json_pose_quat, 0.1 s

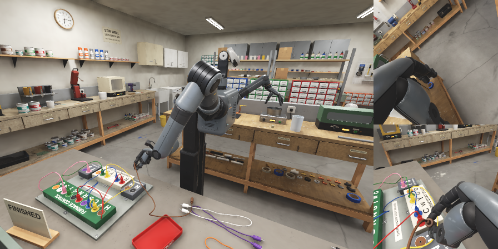R -205 -463 167, -41 -50 -76, -76 65 -1, 0, tips 14 36 123, 25 59 125, 6 45 63, -14 43 56. L 332 636 359, 0 0 -100, -100 0 0, 96, tips 17 13 122, 29 -106 123, 6 -107 125, -18 -107 121. Base. Camera 351 -993 634, -44 84 -32, 88 47 2
{"right": {"position": [-0.205, -0.463, 0.167], "rotation": [0.312, 0.392, -0.852, 0.152], "gripper": 0.000, "thumb": [0.014, 0.036, 0.123], "index": [0.025, 0.059, 0.125], "middle": [0.006, 0.045, 0.063], "ring": [-0.014, 0.043, 0.056]}, "left": {"position": [0.332, 0.636, 0.359], "rotation": [0.000, 0.707, -0.707, 0.000], "gripper": 0.096, "thumb": [0.017, 0.013, 0.122], "index": [0.029, -0.106, 0.123], "middle": [0.006, -0.107, 0.125], "ring": [-0.018, -0.107, 0.121]}, "base": [0.000, 0.000, 0.000]}

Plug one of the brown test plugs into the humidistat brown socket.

{"right": {"position": [-0.233, -0.468, 0.144], "rotation": [0.334, 0.311, -0.864, 0.212], "thumb": [0.019, 0.051, 0.117], "index": [0.024, 0.042, 0.118], "middle": [0.006, 0.045, 0.064], "ring": [-0.013, 0.043, 0.056]}, "left": {"position": [0.332, 0.635, 0.359]}}
